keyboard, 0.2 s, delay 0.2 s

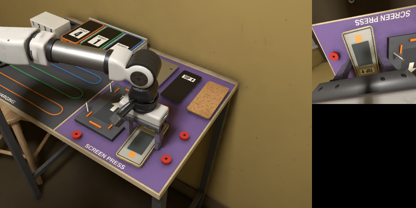R -17 598 497, 0 100 0, -88 0 48, 74. Base. Camera 1471, 2 69 72, 100 -3 0

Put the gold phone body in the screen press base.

> a2 r23 w2 x10
